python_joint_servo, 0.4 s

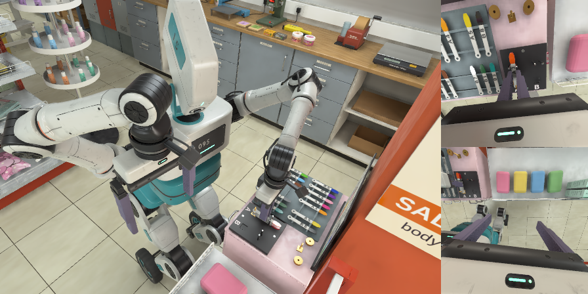R joints -9 143 46 82 -36 115 -148, 336 -285 307, 0 0 -100, 0 -100 0, 128. L joints 130 15 -116 98 -52 75 -102, 408 39 36, 0 0 -100, 16 -99 0, 10. Torso joints 215. Base. Camera 645 -452 785, -51 54 -67, 69 72 6
right.servo_j([-0.161, 2.497, 0.796, 1.432, -0.622, 2.001, -2.581])
right.gripper.move(0.128)
left.servo_j([2.272, 0.266, -2.021, 1.718, -0.912, 1.301, -1.785])
left.gripper.move(0.010)
torso.move(0.215)
base.move(0.000, 0.000, 0.000)

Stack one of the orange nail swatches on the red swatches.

left.servo_j([2.255, 0.265, -2.031, 1.731, -0.929, 1.279, -1.775])
left.gripper.move(0.020)
